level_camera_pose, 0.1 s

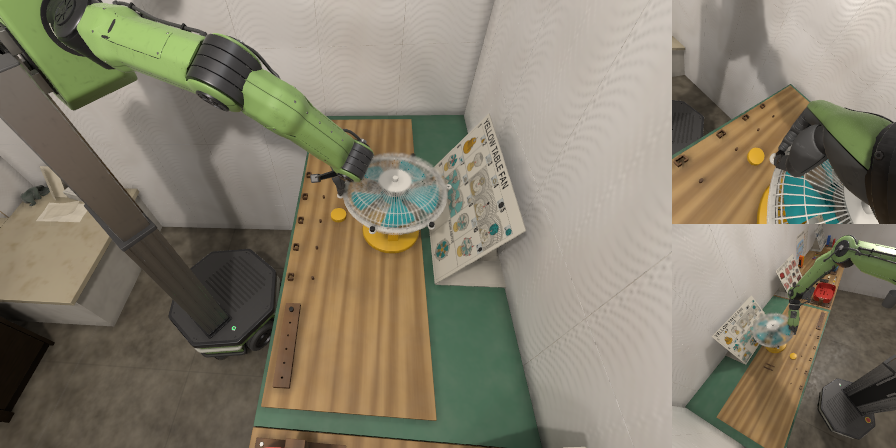R -35 669 632, -3 100 3, -16 -3 99, 1, tips 15 36 124, 16 58 125, 6 45 63, -10 43 56. Base. Camera 887, -5 79 61, 100 7 0
R491667408497600503484497599001t500500500i500500500m500500500r500500500 B500500500

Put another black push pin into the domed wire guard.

R491668408497600503484497599000t503522491i505476488
